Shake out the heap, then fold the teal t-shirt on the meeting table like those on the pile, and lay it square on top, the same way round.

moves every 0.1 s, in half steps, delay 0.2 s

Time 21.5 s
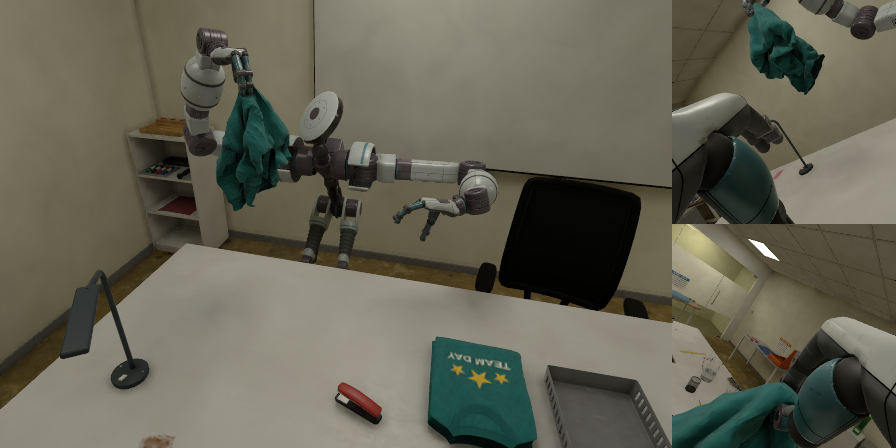C530 R430564563529583452542444429001t523550651i529572655m506572655e360628653 L566681564437576487575565515119t522514652i530370654m506370654e655674676

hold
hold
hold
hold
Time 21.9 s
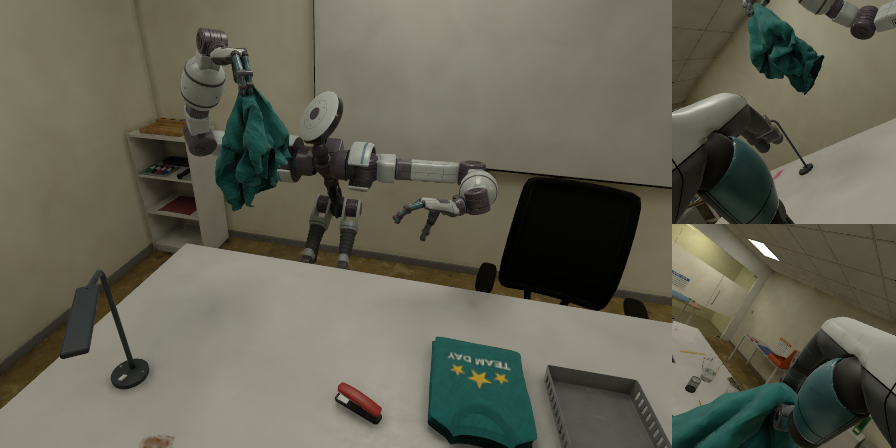C530 R430564563529583452542444429001t523550651i529572655m506572655e360628653 L566681564437576487575565515119t522514652i530370654m506370654e655674676

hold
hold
R500592500e452568509
R501686498e412636522
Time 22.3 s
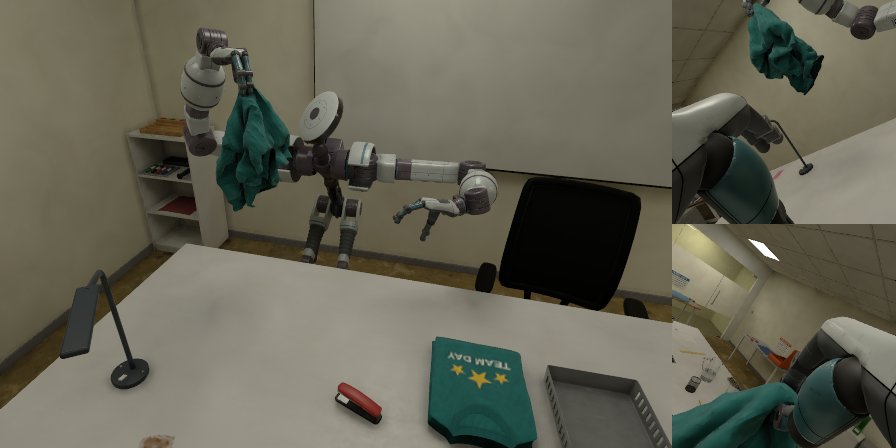C530 R430564563529583452542444429001t523550651i529572655m506572655e360628653 L566681564437576487575565515119t522514652i530370654m506370654e655674676

R493722495e409654529
R492638499
R499528502
R509396505
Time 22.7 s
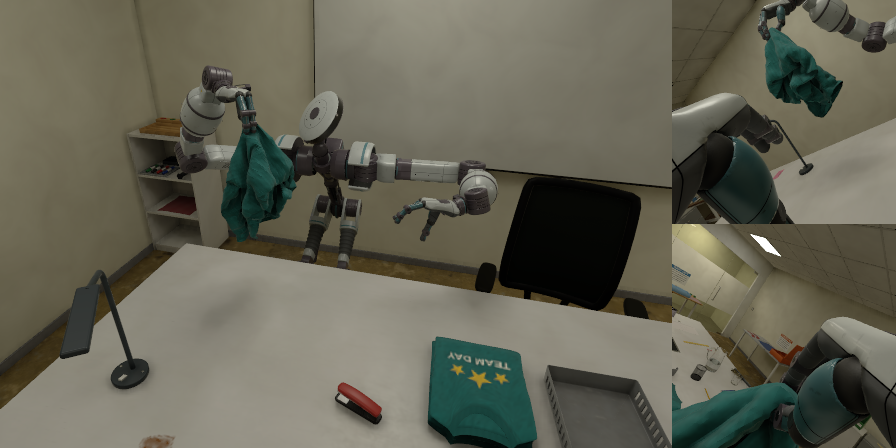C530 R429597562528582451541443429001t523550651i529572655m506572655e347649657 L566681564437576487575565515119t522514652i530370654m506370654e655674676

R509308503e578362470
R507322505
R501488503
R492654497e434608519
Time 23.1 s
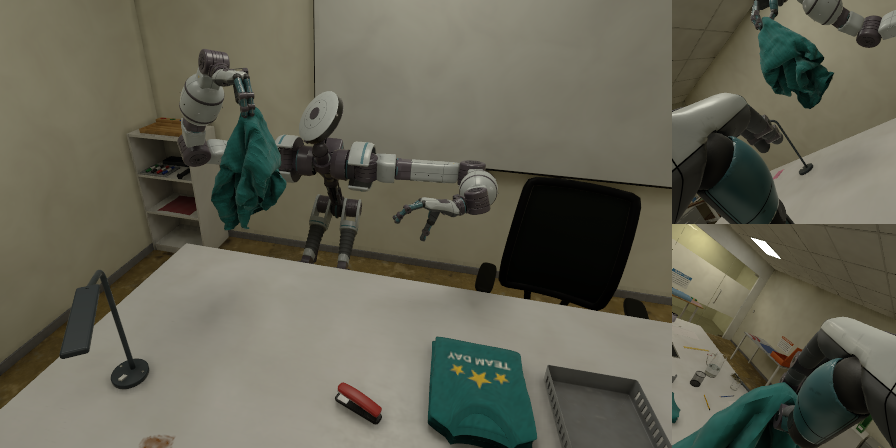C530 R430574563529583452542444429001t523550651i528572655m506571655e353640654 L567681564437576487575565515119t522514652i530370654m506370654e655674676

R484712490e413642535
R489632496e448586528
R503516503e496512501
R513382507e545422476
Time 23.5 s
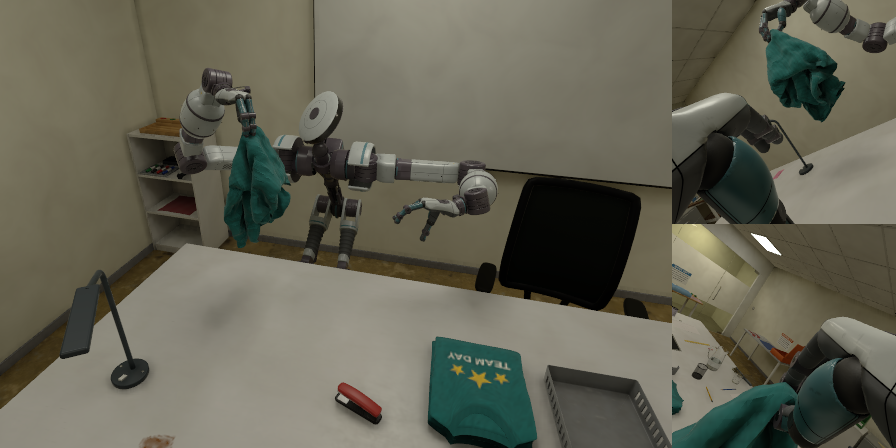C530 R429599562529583451541443428001t523550651i528572655m506571655e347650657 L565681563437576487575565515119t522514652i530370654m506370654e655674676

R509296503e584358466
R503346503e563388484
R499526502
R489686496
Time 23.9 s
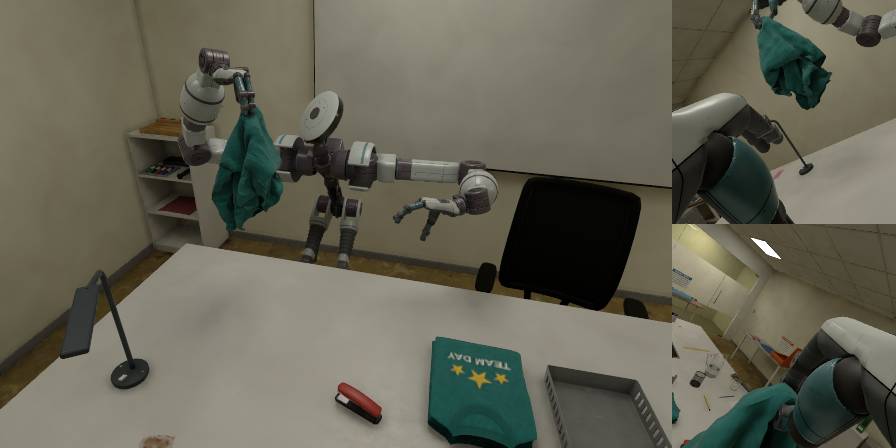C530 R431573563529583452542444429001t523550651i528572655m506571655e353639654 L567681564437576487575565515119t522514652i530370654m506370654e655674676

R484698492e423634532
R491608497e460570522
R506472506e507480498
R513354507e554402473
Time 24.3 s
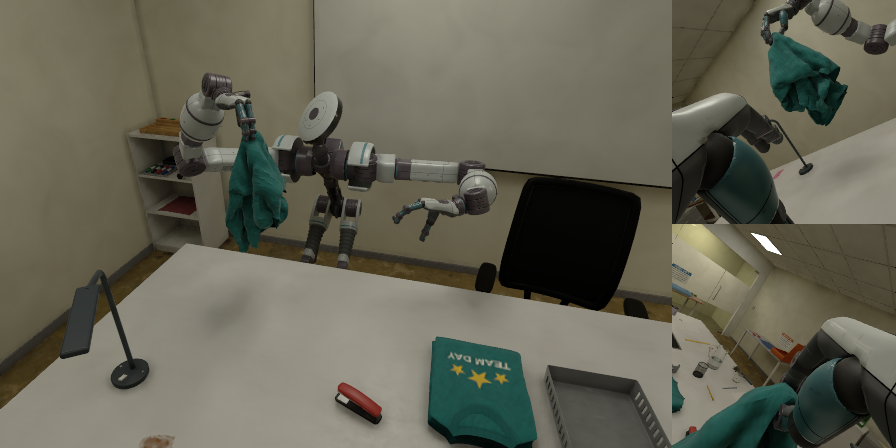C530 R429601562529582451541443429001t523550651i528572655m506571655e346653657 L565681563437576487575564515119t522514652i530370654m506370654e655674676

R509308505e576364472
R503452503
R494632498
R484720490e420646535
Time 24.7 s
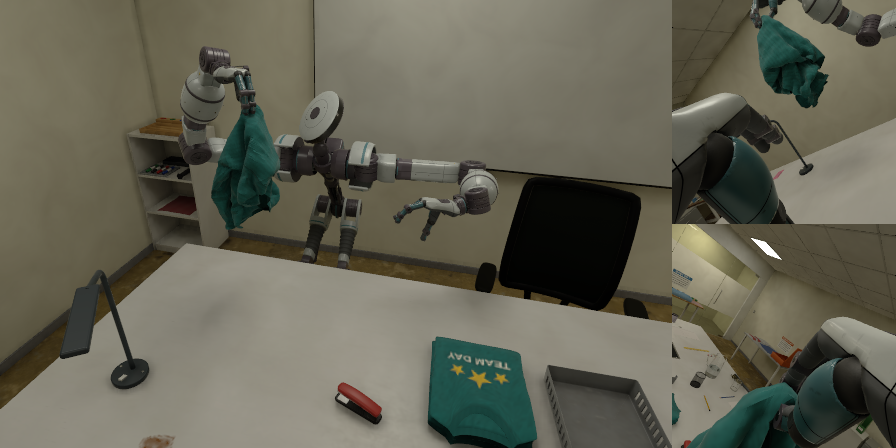C530 R431575563529583452542444429001t523550651i528572655m506571655e353639654 L567681564437576487575565515119t522514652i530370654m506370654e655674676

R485648495
R501554503
R512500508
hold
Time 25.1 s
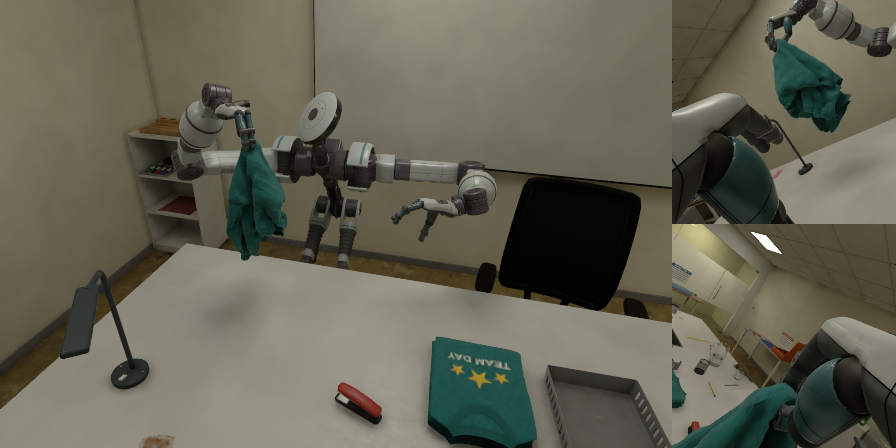C530 R428606562529582451541443429001t523550651i528572655m506571655e343658659 L565681563437577487575564515119t522514652i530370654m506370654e655675676

hold
hold
R496502499
hold
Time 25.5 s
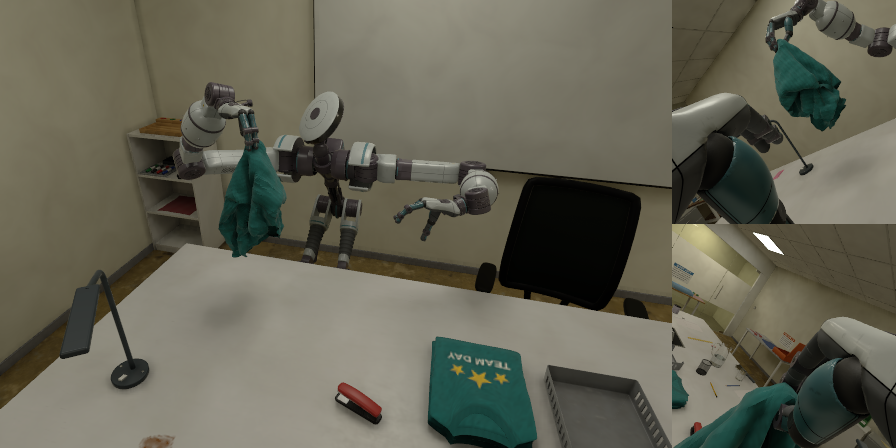C530 R430606563529583451541444429001t523550651i528572655m506571655e343658659 L566681564437576487575565515119t522514652i530370654m506370654e655675676

hold
hold
R500500500
hold
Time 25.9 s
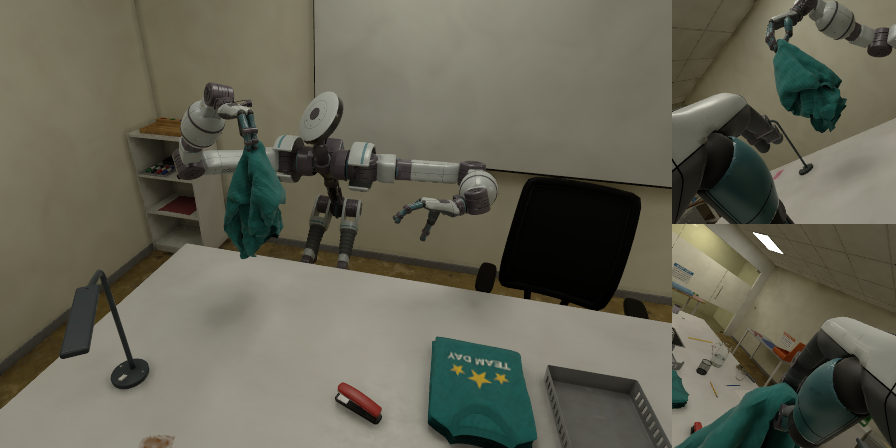C530 R430606563529583452542444429001t523550651i528572655m506571655e343658659 L567681564437576487575565515119t522514652i530370654m506370654e655675676

hold
hold
hold
hold
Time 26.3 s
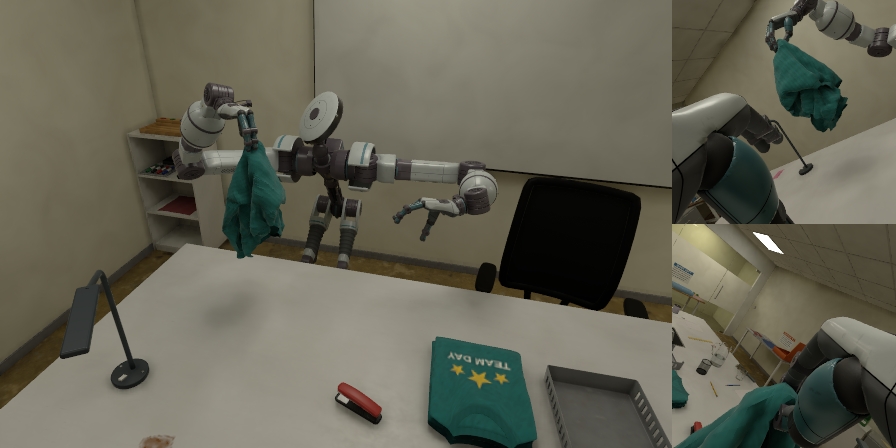C530 R430606563529583452542444429001t523550651i528572655m506571655e343658659 L566681564437576487575565515119t522514652i530370654m506370654e655675676

hold
hold
hold
hold
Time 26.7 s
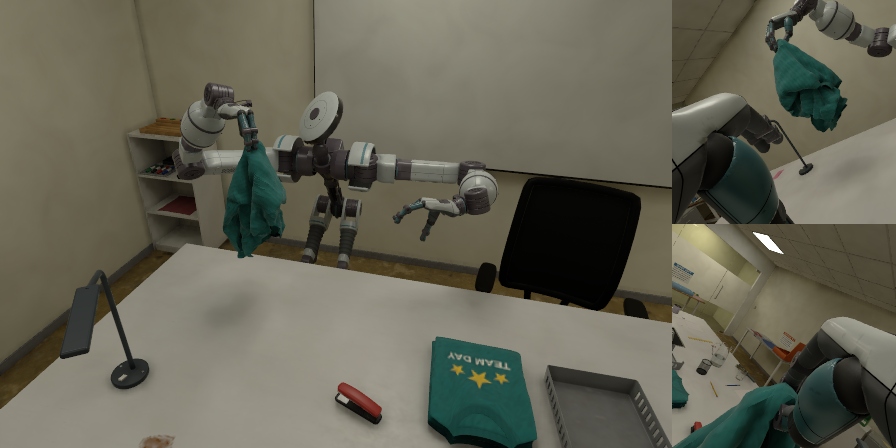C530 R430606563529583452542444429001t523550651i528572655m506571655e343658659 L566681564437576487575565515119t522514652i530370654m506370654e655675676

hold
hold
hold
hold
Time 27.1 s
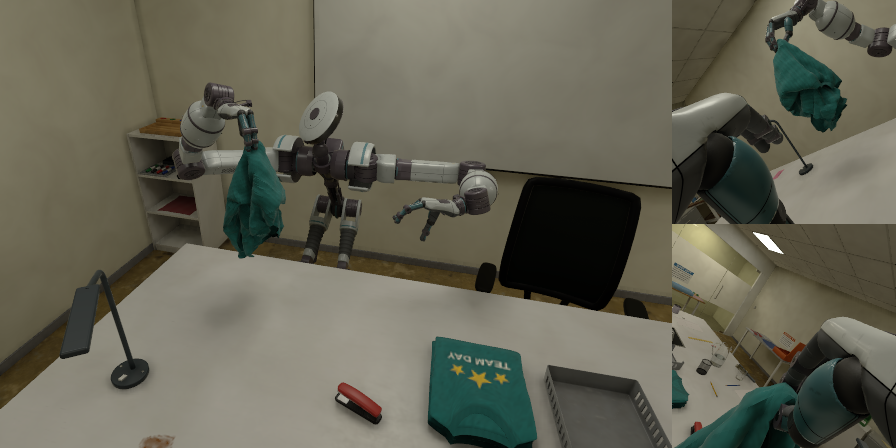C530 R430606563529583452542444429001t523550651i528572655m506571655e343658659 L566681564437576487575565515119t522514652i530370654m506370654e655675676

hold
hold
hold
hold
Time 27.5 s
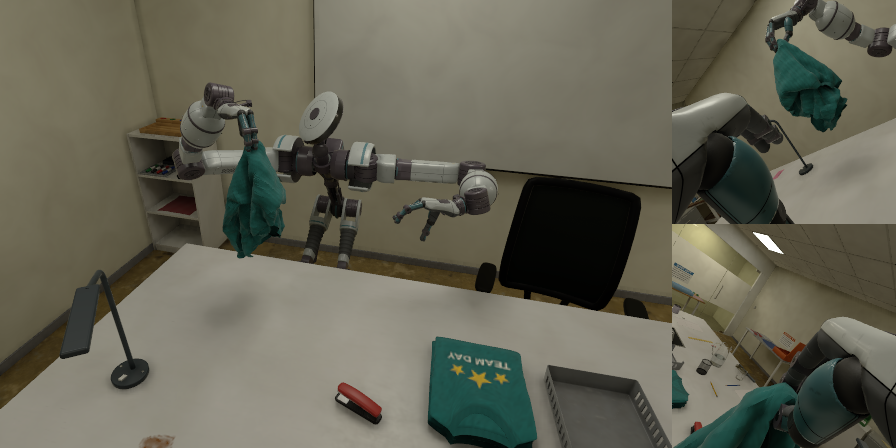C530 R430606563529583452542444429001t523550651i528572655m506571655e343658659 L566681564437576487575565515119t522514652i530370654m506370654e655675676

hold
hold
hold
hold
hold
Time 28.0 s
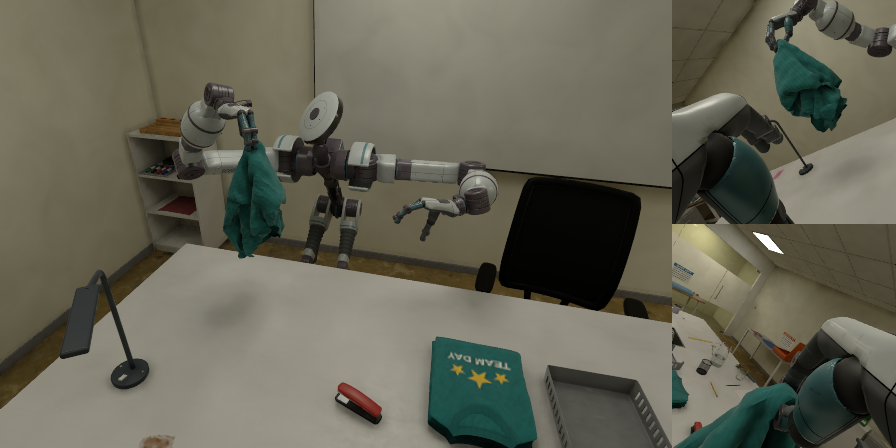C530 R430606563529583452542444429001t523550651i528572655m506571655e343658659 L566681564437576487575565515119t522514652i530370654m506370654e655675676

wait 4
Re506510489 Le500498500
Re516528474
Re528540457
Re534542453
Re536544453
Re540540453
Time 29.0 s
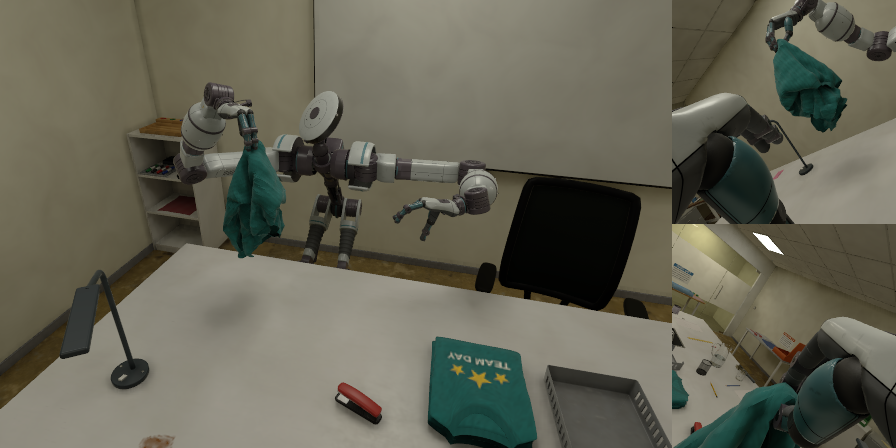C530 R430606563529582451541443429001t523550651i528572655m506571655e346663655 L566681564437576487575565515119t522514652i530370654m506370654e655674676

R502500501e545542450
Re546536453
Re553534451 L500500500
Re555532454
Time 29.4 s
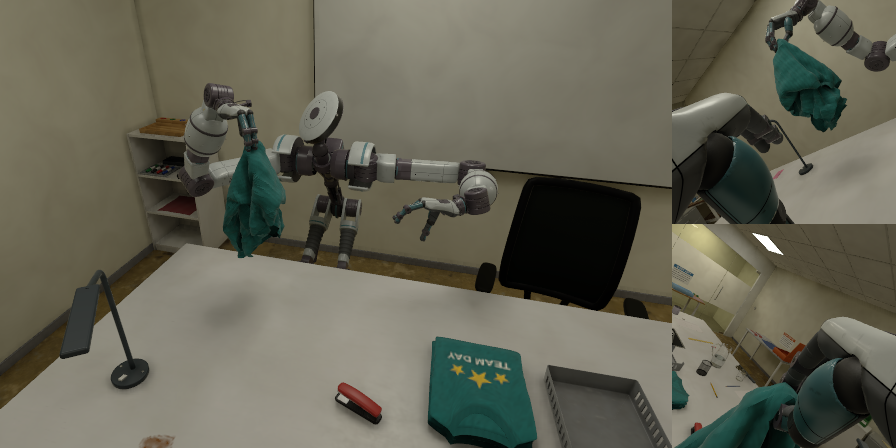C530 R430606563529582451541443429001t523550651i528572655m506571655e354672645 L566681564437576487575565515119t522514652i530370654m506370654e655674676

Re556530456
R502500501e560528456
Re567524454
Re568520456
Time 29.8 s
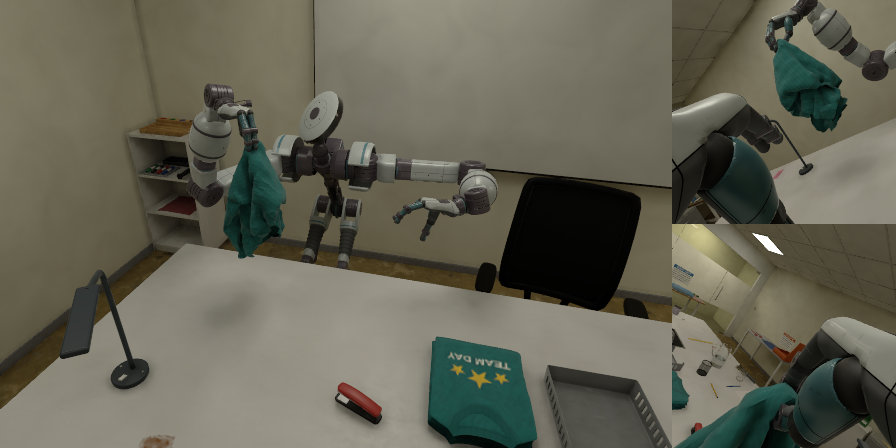C530 R430606563529582451541443429001t523550651i528572655m506571655e365679635 L566681564437576487575565515119t522514652i530370654m506370654e655674676

Re566518462
Re568516465
R500500500e567510466
R500508483501496503500e533508484
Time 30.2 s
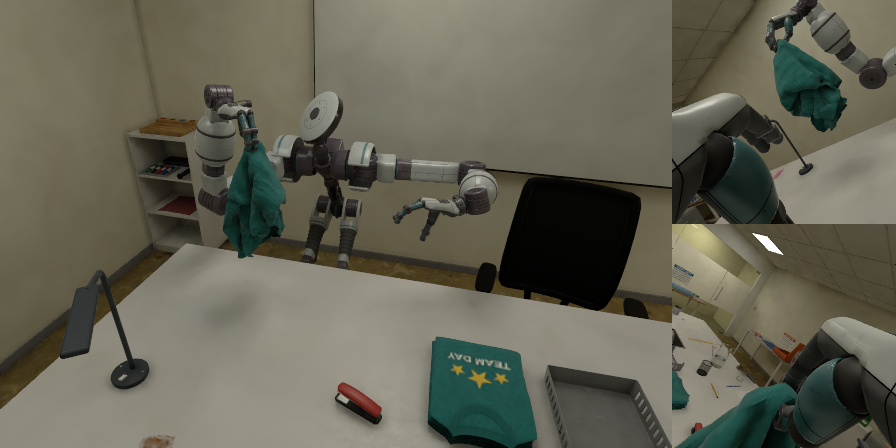C530 R430606563530582452541443429001t523550651i528572655m506571655e378685627 L566681564437576487575565515119t522514652i530370654m506370654e655674676

R500516464501488503500e490502505
R494528439501480503500e454496522
R488538419501474503500e456498523
R488544409500470500500e487498506
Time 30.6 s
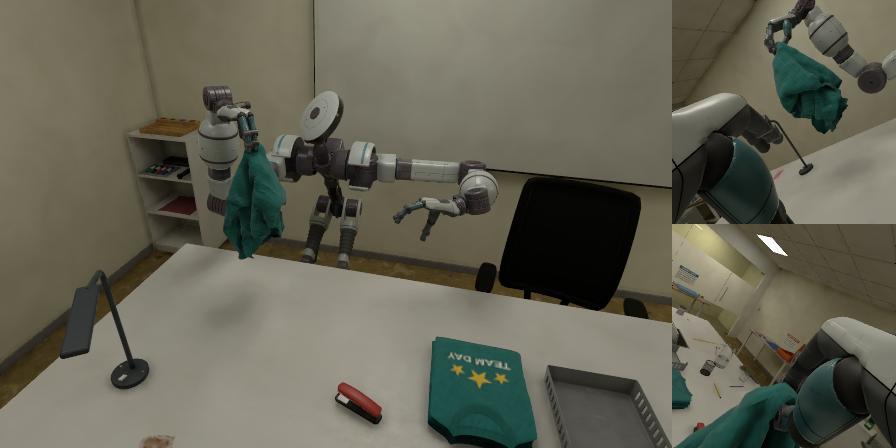C530 R431608560530583453544444430001t523550651i528572655m506571655e385687623 L567681564437576487575565515119t522514652i530370654m506370654e655674676

R493544406500470500500t502527488e521498488
R496544403500470500500e544492477
R497542406499470502500e547476476
R494542409499472502500
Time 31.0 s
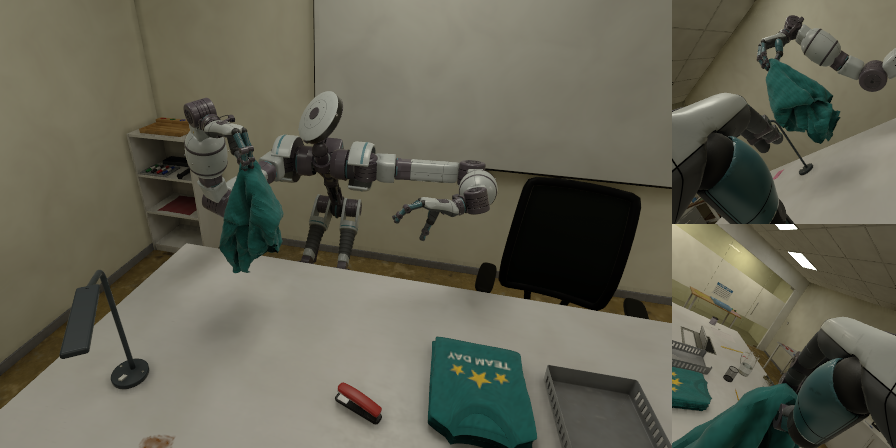C530 R428616542538584461558446440001t523550651i528572655m506571655e382686625 L566681564437576487575565515119t522514652i530370654m506370654e655674676

R492542410501472503500
R493536419499476502500
R494528432499480502500
R495526441499482502500t502527488
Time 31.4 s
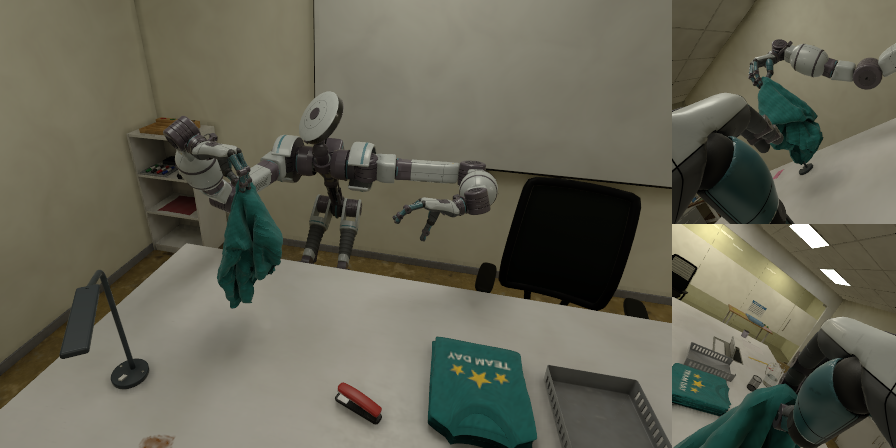C530 R428626523545585471571447453001t523550651i528572655m506571655e391677621 L566681564437576487575565515119t522514652i530370654m506370654e655674676

R495518454499486502500
R497512467499492504500
R494506475499494504500
R496508482499494502500
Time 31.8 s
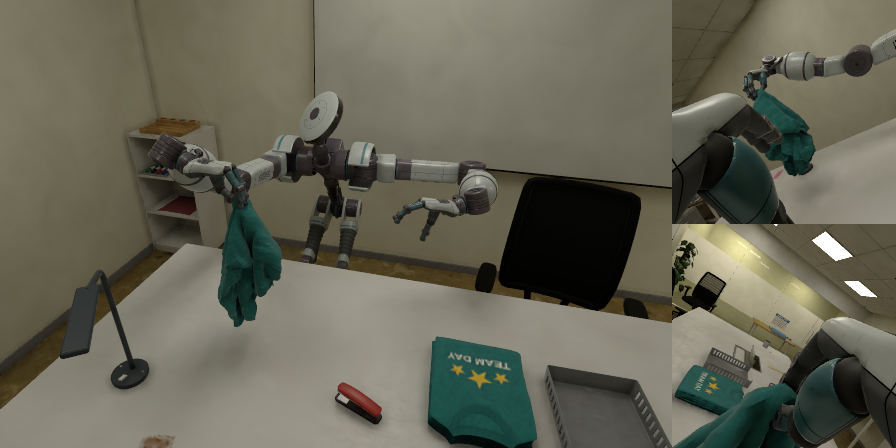C530 R428632511548585479577447464001t524550651i528572655m506571655e398659619 L566681564437576487575565515119t522514652i530370654m506370654e655674676

R500504494
hold
R497500497
hold
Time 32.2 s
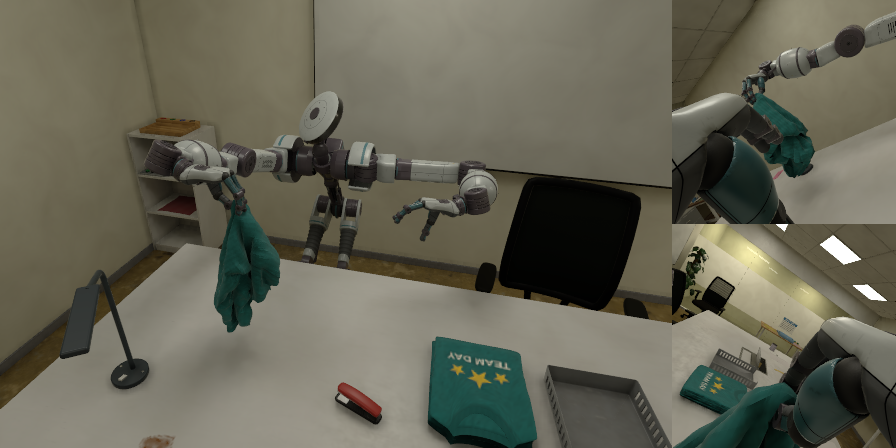C530 R428634507549585481579447468001t524550651i528572655m506571655e404640623 L566681564437576487575565515119t522514652i530370654m506370654e655674676

hold
hold
hold
hold
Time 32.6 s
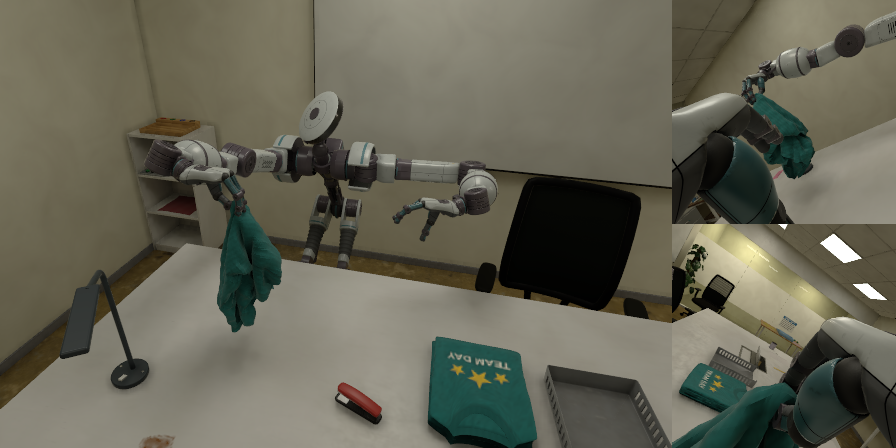C530 R427634507548585480579448467001t524550651i528572655m506571655e404640622 L566681564437576487575565515119t522514652i530370654m506370654e655674676

hold
hold
hold
hold
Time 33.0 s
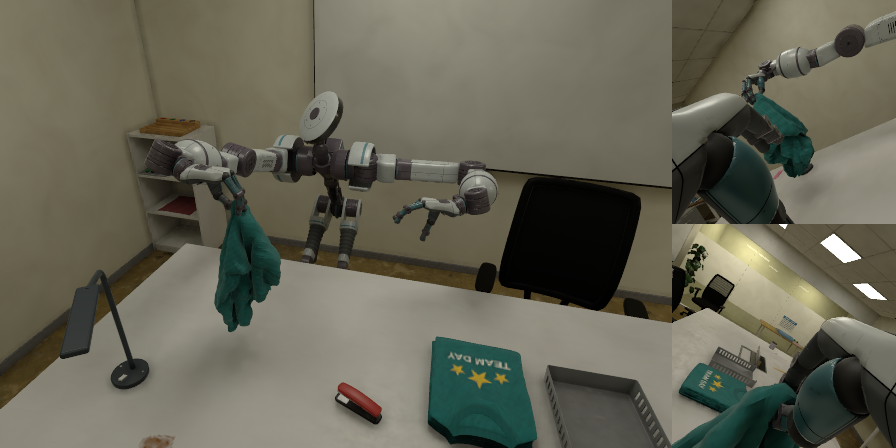C530 R427634507548585480579448467001t524550651i528572655m506571655e404640622 L566681564437576487575565515119t522514652i530370654m506370654e655674676

hold
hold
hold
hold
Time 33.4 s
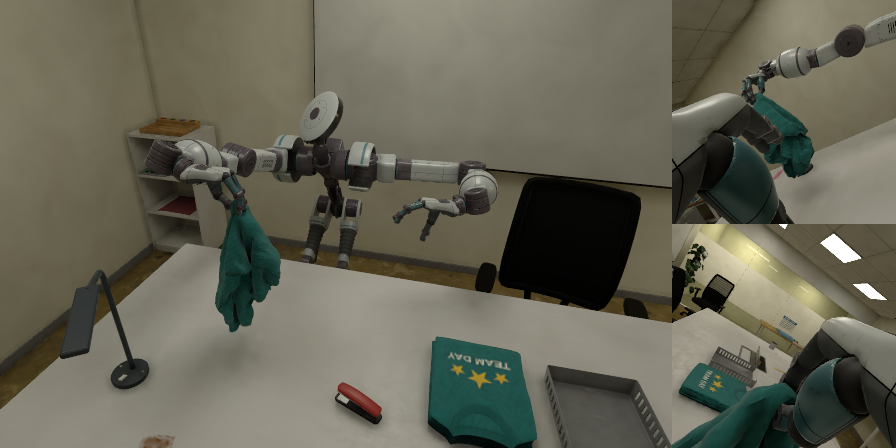C530 R427634507548585480579448467001t524550651i528572655m506571655e404640622 L566681564437576487575565515119t522514652i530370654m506370654e655674676

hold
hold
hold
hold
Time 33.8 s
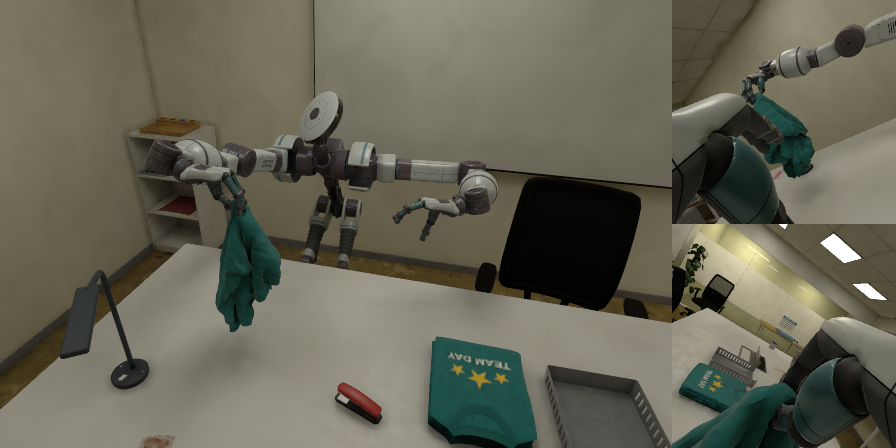C530 R427634507548585480579448467001t524550651i528572655m506571655e404640622 L566681564437576487575565515119t522514652i530370654m506370654e655674676

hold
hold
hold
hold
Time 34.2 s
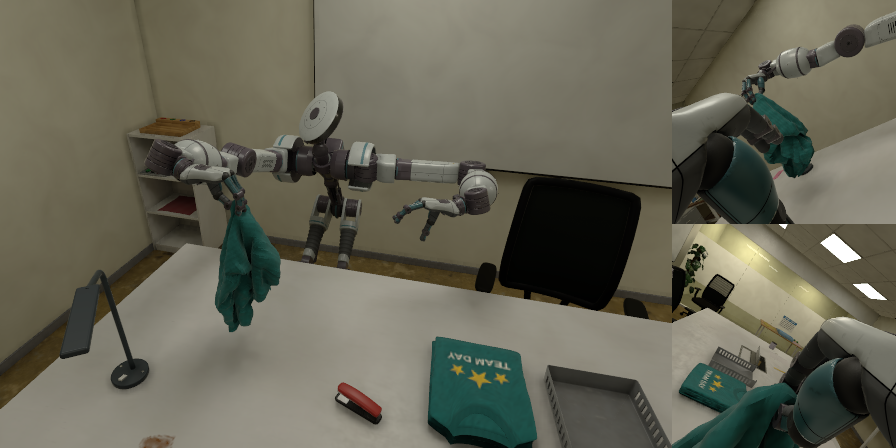C530 R427634507548585480579448467001t524550651i528572655m506571655e404640622 L566681564437576487575565515119t522514652i530370654m506370654e655674676

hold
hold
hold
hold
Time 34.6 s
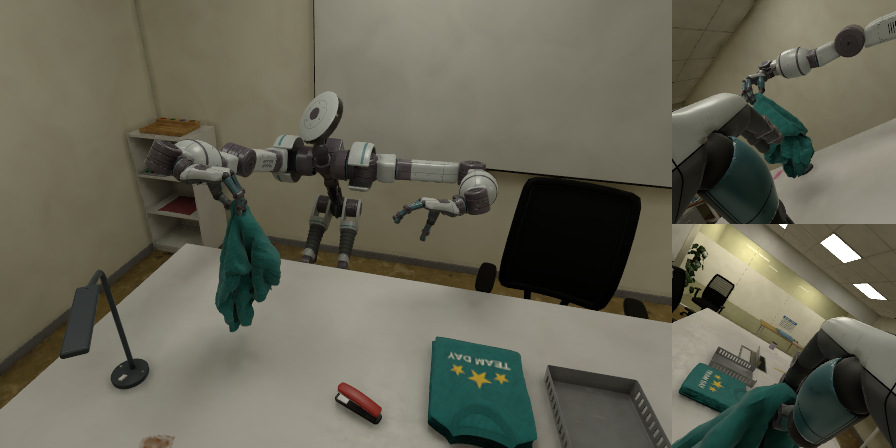C530 R427634507548585480579448467001t524550651i528572655m506571655e404640622 L566681564437576487575565515119t522514652i530370654m506370654e655674676

R501518498e492536487
R499542496499498502500
R499574497501500503500
R502586501501500503500
R502598505503500503500
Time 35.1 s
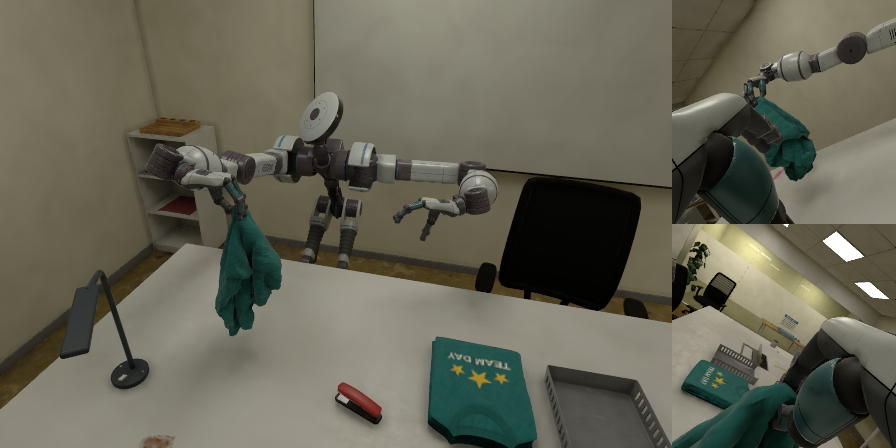C530 R427639506547586480580449468001t524550651i528572655m506571655e403648621 L566681564437576487575565515119t522514652i530370654m506370654e655675676

R503588510501498503500
R505582515501498503500
R507578517503498503500
R509578529503500503500e479598516
